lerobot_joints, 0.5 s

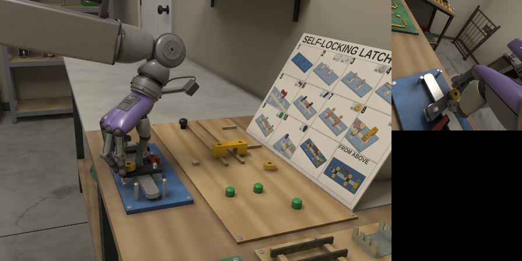R joints -65 77 211 -17 -110 152, 358 501 45, 0 0 -100, 3 -100 0, 30, tips 15 25 122, 24 70 123, 6 70 123, -8 30 74, -18 32 67. Torso joints 705. Base. Camera 920 86 376, -64 68 -35, 72 69 3
{"j1.pos": -64.6, "j2.pos": 77.3, "j3.pos": 211.4, "j4.pos": -17.1, "j5.pos": -110.3, "j6.pos": 151.8, "grip.pos": 33, "thumb_x.pos": 15.4, "thumb_y.pos": 24.7, "thumb_z.pos": 122.4, "index_x.pos": 24.1, "index_y.pos": 69.8, "index_z.pos": 123.4, "middle_x.pos": 6.5, "middle_y.pos": 70.1, "middle_z.pos": 123.1, "ring_x.pos": -8.1, "ring_y.pos": 30.0, "ring_z.pos": 74.4, "little_x.pos": -18.0, "little_y.pos": 31.5, "little_z.pos": 67.3, "t1.pos": 704.7, "forward.pos": 0.0, "left.pos": 0.0, "turn_left.pos": 0.0}

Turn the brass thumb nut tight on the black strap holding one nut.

{"j1.pos": -69.3, "j2.pos": 75.3, "j3.pos": 116.8, "j4.pos": -36.4, "j5.pos": -83.3, "j6.pos": 106.0, "grip.pos": 32, "thumb_x.pos": 14.4, "thumb_y.pos": 25.9, "thumb_z.pos": 122.4, "index_x.pos": 24.1, "index_y.pos": 69.7, "index_z.pos": 123.4, "middle_x.pos": 6.5, "middle_y.pos": 70.2, "middle_z.pos": 123.1, "ring_x.pos": -9.1, "ring_y.pos": 31.0, "ring_z.pos": 77.4, "little_x.pos": -17.6, "little_y.pos": 32.3, "little_z.pos": 69.6, "t1.pos": 704.7, "forward.pos": 0.1, "left.pos": 0.0, "turn_left.pos": 0.0}
